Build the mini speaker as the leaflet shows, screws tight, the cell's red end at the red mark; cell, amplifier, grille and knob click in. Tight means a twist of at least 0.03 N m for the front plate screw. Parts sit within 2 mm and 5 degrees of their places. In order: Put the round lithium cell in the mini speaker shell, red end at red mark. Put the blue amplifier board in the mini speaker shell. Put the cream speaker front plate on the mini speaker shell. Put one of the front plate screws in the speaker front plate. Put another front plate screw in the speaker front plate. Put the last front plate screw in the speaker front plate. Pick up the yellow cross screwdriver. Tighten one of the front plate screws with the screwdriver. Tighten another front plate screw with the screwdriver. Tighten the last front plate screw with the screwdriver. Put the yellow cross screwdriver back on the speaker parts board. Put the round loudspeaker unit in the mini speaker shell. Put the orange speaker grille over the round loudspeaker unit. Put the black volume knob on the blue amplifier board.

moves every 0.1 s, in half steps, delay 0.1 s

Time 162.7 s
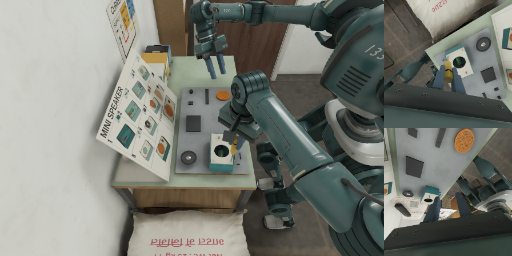C552 R523622402531587461578500562036e563595470 L531629330500600500445500583016e561578262

L498502500500620502500e502498498
L498502500500620500500
L498502500500620500500
L500502500500620502500
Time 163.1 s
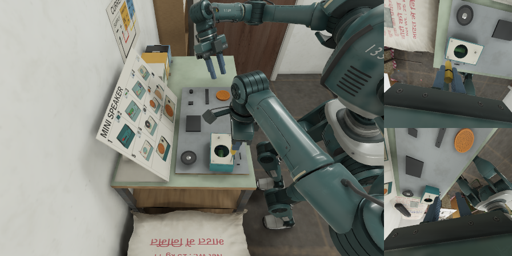C552 R523622402531587461578500562036e563594470 L530629330501600500529500596016e561578262

L500502500500620502500
L498502500500620502500
L498502500500620500500e500500500
L498502500500620500500
